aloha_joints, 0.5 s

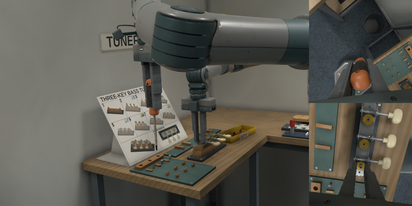R joints 78 25 -92 110 -103 88 4, 524 -56 76, 0 -1 -100, -99 14 0, 18. L joints 97 63 -79 118 101 -103 111, 503 350 300, -1 0 -100, 80 -59 0, 33. Torso joints 788. Base. Camera 67 1153 475, 47 -86 -19, -88 -46 -6
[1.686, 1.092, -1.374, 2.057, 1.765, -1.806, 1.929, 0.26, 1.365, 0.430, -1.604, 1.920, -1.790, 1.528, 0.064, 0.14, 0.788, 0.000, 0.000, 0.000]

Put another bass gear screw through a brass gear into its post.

[1.686, 1.093, -1.374, 2.056, 1.765, -1.806, 1.927, 0.18, 1.392, 0.392, -1.584, 1.875, -1.754, 1.548, 0.051, 0.14, 0.788, 0.000, 0.000, 0.000]
